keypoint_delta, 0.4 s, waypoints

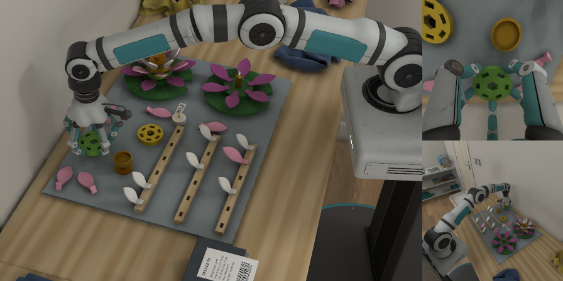R -263 1187 1178, 0 100 0, -95 0 -31, 71, tips 0 -44 146, 41 -14 146, 25 35 146, -25 35 147, -41 -14 146. Base. Camera 1246, 2 71 71, 100 -3 0

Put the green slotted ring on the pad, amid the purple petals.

R515486509486500497516500507t500507498i489504497m493491497r506491497l511504497 B499499500
